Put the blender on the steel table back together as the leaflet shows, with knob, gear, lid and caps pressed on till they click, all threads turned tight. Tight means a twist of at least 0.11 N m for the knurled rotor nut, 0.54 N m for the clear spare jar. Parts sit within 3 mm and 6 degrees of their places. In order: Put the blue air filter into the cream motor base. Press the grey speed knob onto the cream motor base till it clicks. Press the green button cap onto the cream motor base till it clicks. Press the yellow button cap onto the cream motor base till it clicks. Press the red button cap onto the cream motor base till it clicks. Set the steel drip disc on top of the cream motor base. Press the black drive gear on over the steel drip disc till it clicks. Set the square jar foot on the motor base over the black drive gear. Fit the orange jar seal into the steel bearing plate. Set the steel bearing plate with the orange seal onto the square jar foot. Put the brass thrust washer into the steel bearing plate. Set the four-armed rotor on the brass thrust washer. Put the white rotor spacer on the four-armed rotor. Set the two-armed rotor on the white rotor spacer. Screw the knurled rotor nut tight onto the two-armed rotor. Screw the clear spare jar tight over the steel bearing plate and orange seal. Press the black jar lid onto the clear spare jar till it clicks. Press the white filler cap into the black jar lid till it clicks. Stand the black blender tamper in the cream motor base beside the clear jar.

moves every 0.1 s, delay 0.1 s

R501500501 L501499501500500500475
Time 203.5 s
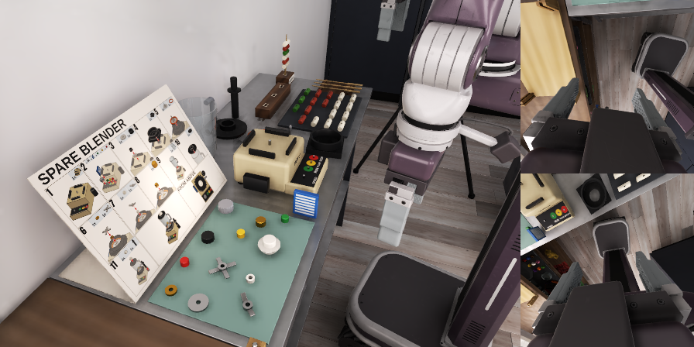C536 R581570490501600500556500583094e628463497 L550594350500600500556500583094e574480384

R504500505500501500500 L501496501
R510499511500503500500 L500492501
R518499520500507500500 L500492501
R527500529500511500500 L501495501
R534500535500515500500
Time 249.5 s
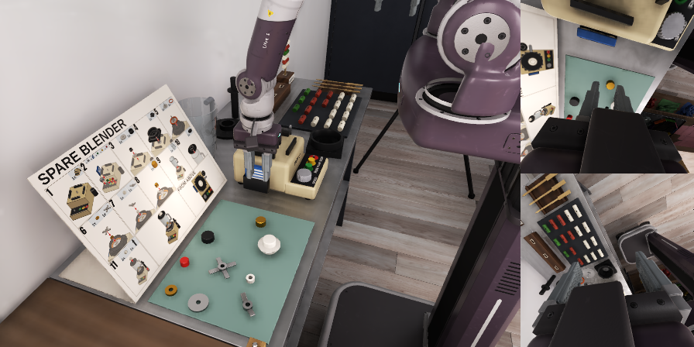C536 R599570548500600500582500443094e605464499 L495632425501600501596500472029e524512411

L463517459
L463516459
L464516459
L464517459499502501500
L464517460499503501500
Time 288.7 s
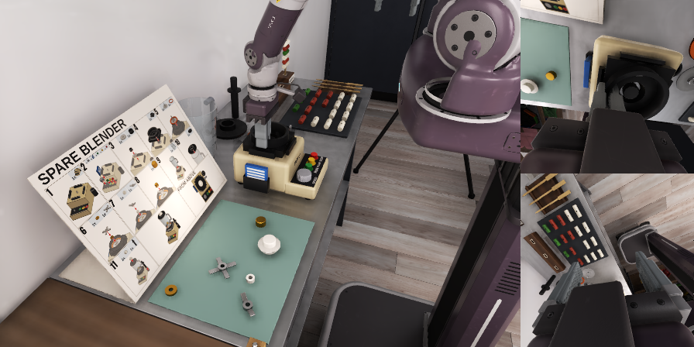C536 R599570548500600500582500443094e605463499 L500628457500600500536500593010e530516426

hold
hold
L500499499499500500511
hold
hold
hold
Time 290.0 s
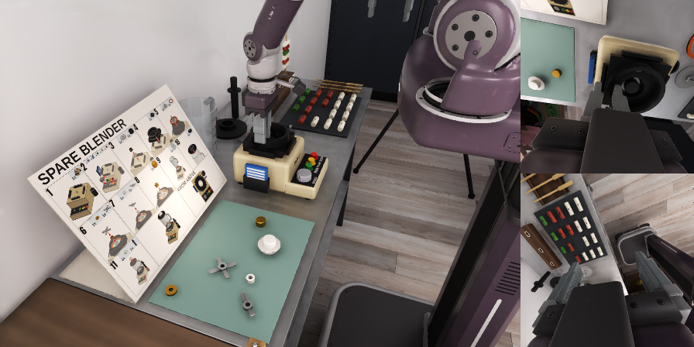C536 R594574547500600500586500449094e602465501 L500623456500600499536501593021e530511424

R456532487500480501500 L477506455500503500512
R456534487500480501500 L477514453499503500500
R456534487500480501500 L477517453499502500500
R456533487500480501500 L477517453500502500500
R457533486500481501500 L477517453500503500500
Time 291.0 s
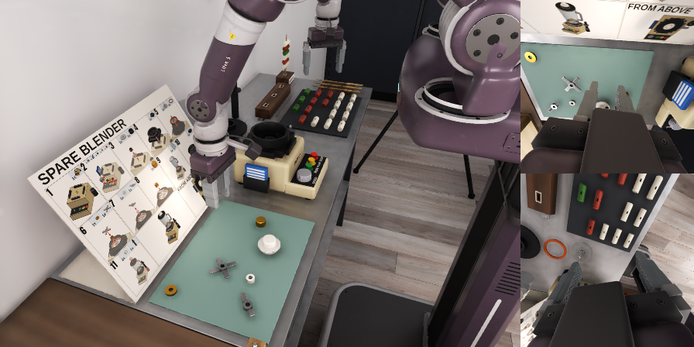C536 R545612533501600500598499521094e565491513 L474635406501600500546499589033e512519396

R456533488500485502500 L477518453500504500500
R456533488500485501500e482521497 L477518453499504500500e491530472
R456533487500486501500 L477518454499505501500
R455534488500487501500 L478516456500505501500
R456533488500488501500 L480515460500505501500
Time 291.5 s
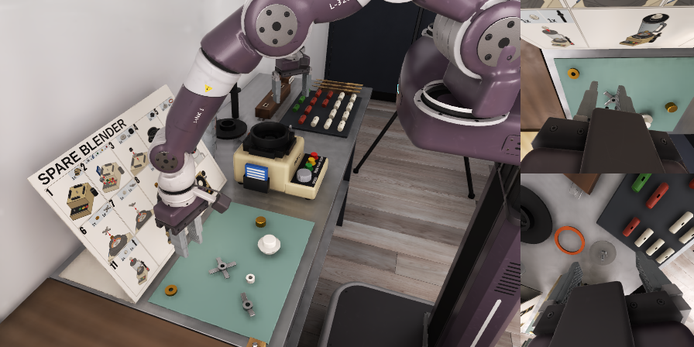C536 R523629527500600500590500544094e547511509 L462644383501600500552499585033e505534381

R459531489500489501500 L485511470499504501500
R462528490500490501500 L491507481499503501500
R472521493500493502500 L496503491
R482513496500496502500
R491506498
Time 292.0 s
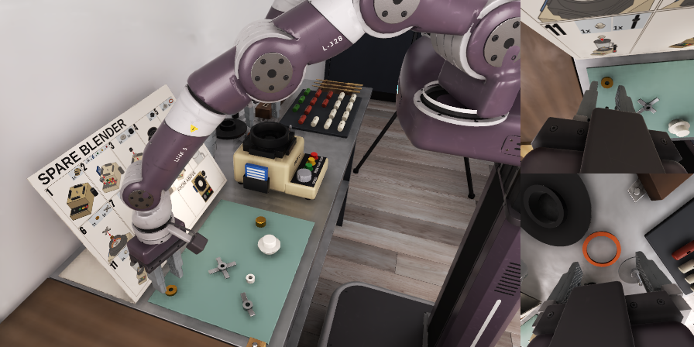C536 R500647521501600500578499563094e538533503 L454650367501600500559499581033e503544372

R498501500500499501500
hold
R501499500
hold
hold
L502498501
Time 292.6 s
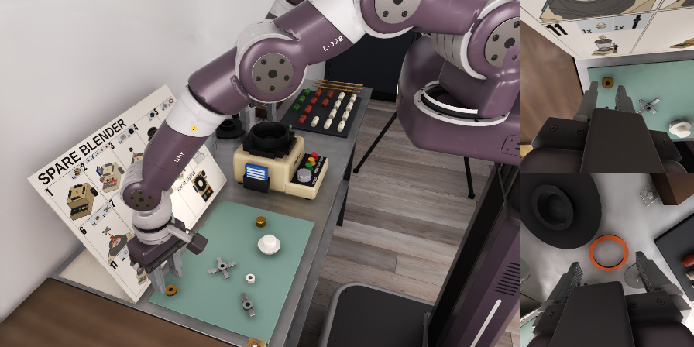C536 R498649520500600500577500564094e537536502 L454650367500600500559500581033e503544372

R502498501
hold
L501499501
hold
hold
R502505499
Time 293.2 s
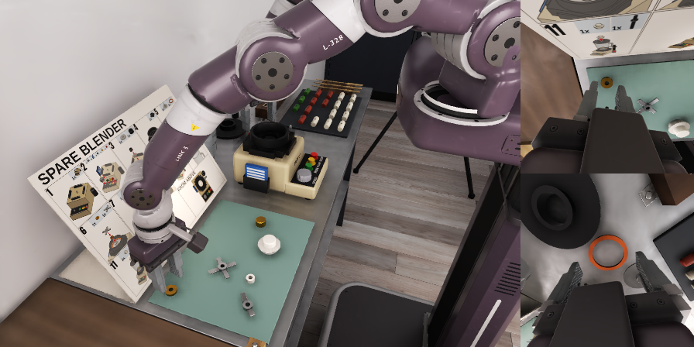C536 R498648520500600500577500564094e537536503 L454650367500600500559500581033e503543373

R503512499
R503517499501500500500
R503520499
R502518499
R501512500
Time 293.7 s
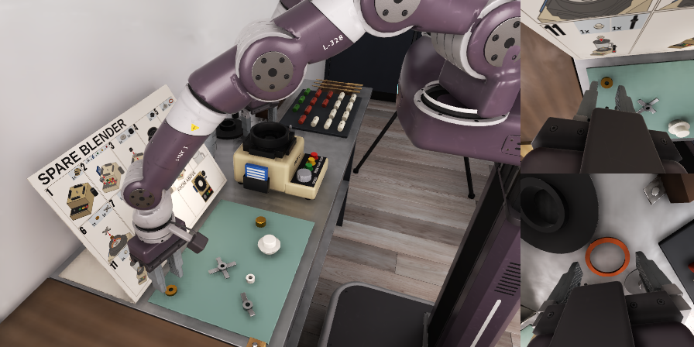C536 R499656520500600500577499564094e537543502 L454650367500600500559500581033e503543373

R501505500
hold
hold
R501499500500500500484
hold
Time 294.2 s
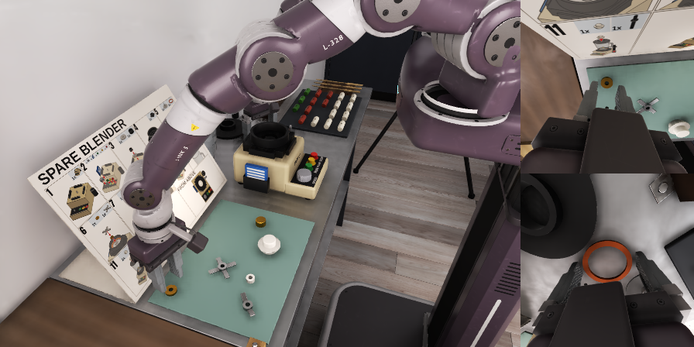C536 R499659520500600501577500564094e537546502 L454650367500600500559500581033e503543373

hold
hold
R502495500500498500500
R503488500500496500500
R506480500500490500500
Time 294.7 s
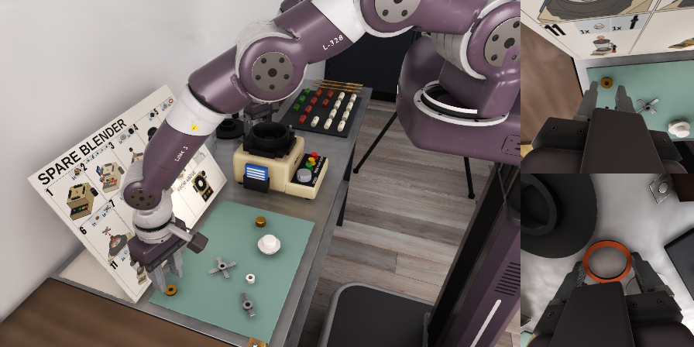C536 R499659520500600500576500565081e537546502 L454650367500600500559500581033e503543373

R511474499500479500500
R514474498500472500500
R516478498500469499500
R516483498500469499500
R516488498500469499500
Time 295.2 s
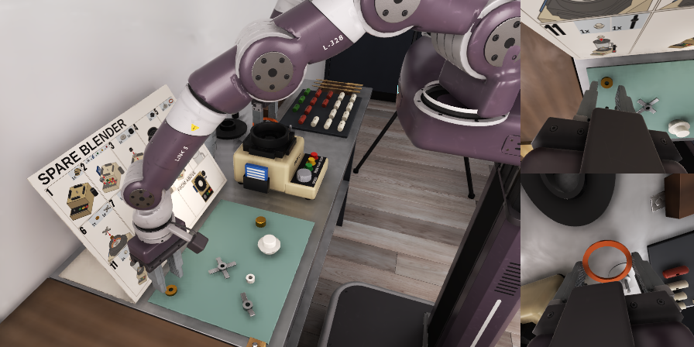C536 R504647519500600501545499590081e538530503 L454650367500600500559500581033e503543373

R515492498500469499500
R516495498500469499500
R516497498500469500500
R516498498500469500500
R516499498500469499500
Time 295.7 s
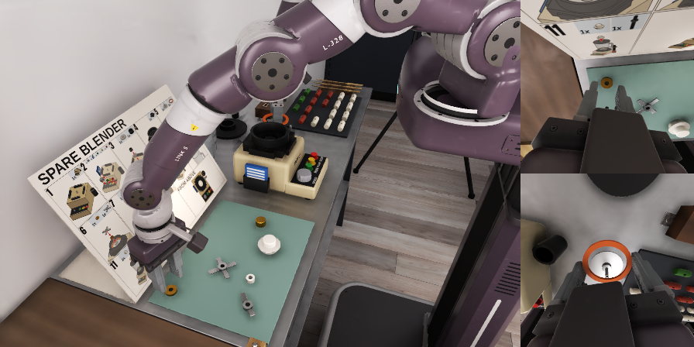C536 R512643518500600501487499599081e541523504 L454650367500600500559500581033e503543373

R516500498500469499500
R515500498500469500500
R516500498500469500500
R514500499500472500500
R512501499500478499500
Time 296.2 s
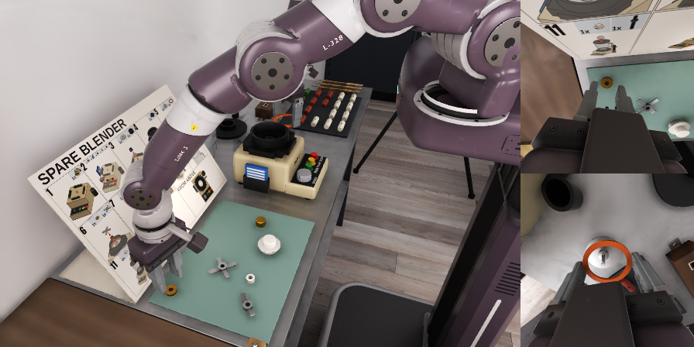C536 R520643517500600500434500575081e543520505 L454650367500600500559500581033e503543373

R507501499500486499500
R503500500
R502500500500499500500
hold
hold
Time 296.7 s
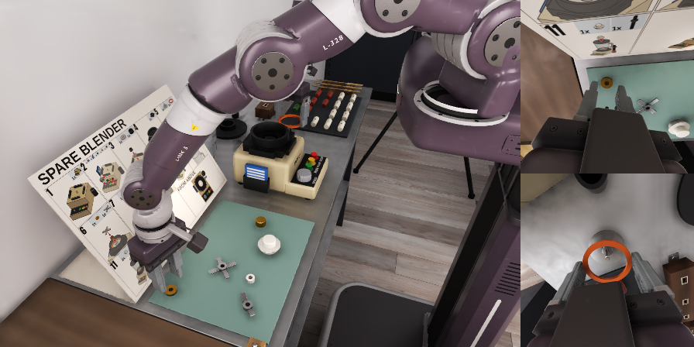C536 R524644516501600500418500558081e544520506 L454650367500600500559500581033e503543373

R501506500
R501514500
R501520500
R500523501500500501500
R500521501
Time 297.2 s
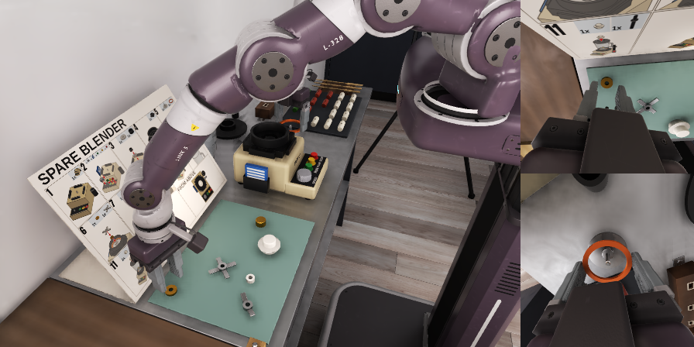C536 R524649516501600500418501558081e543525506 L454650367500600500559500581033e503543373

R501517500
R501511500
R501506500
R501503500
hold
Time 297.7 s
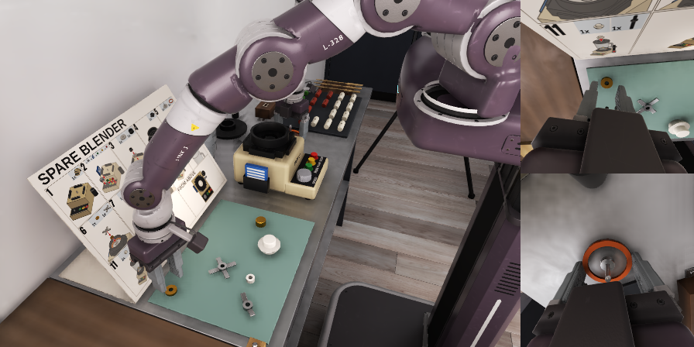C536 R524658517500600500418500558081e542534507 L454650367500600500559500581033e503543373

hold
hold
R501499500500500500509
hold
hold
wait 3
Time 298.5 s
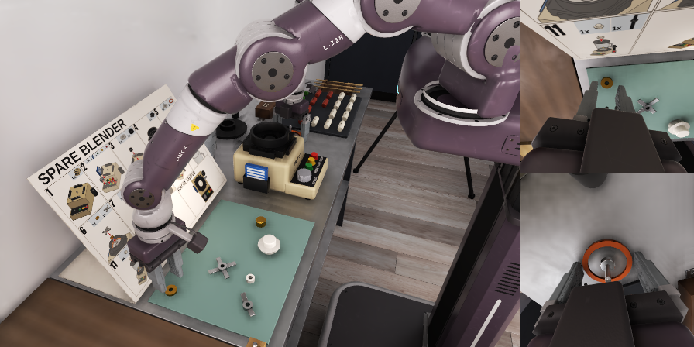C536 R524658517500600500418500558090e542534507 L454650367500600500559500581033e503543373

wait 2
R501495500
R500491499
R500489499
R501490500
R501494500
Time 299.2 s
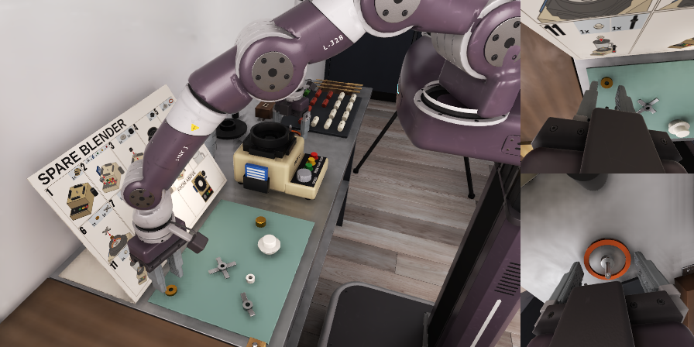C536 R523656516500600500418500558090e542531506 L454650367500600500559500581033e503543373

hold
hold
R501499500500500501460
R501499500500500501460
R501499500500500500460
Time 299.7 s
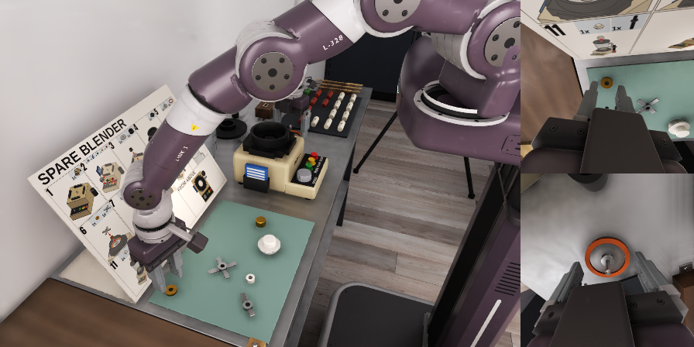C536 R523654516500600500418500558090e542530506 L454650367500600500559500581033e503543373

R501499500500500500467
hold
hold
hold
hold
R501500500500500500476
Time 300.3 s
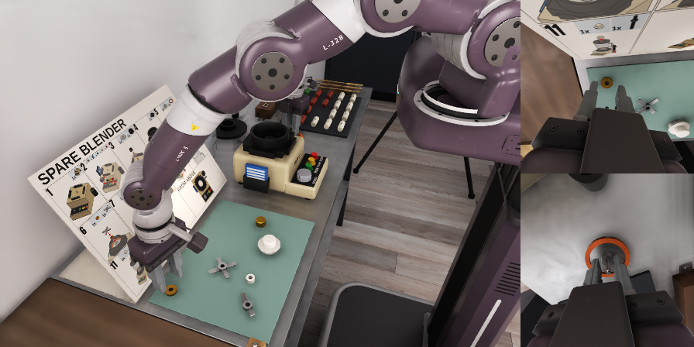C536 R523654516500600500418500558024e542529506 L454650367500600500559500581033e503543373

hold
hold
hold
R501495500
R501488500
R500479499500501500500
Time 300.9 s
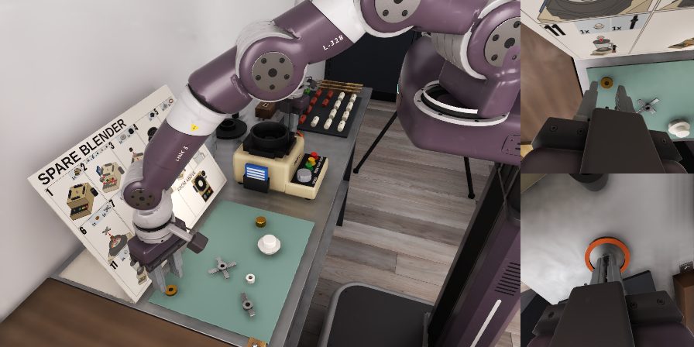C536 R524653516500600500418500558007e542529506 L454650367500600500559500581033e503543373

R499472496500503500500
R496468488500508500500
R493466479500515500500
R490465473499520500500
R489464471499522500500
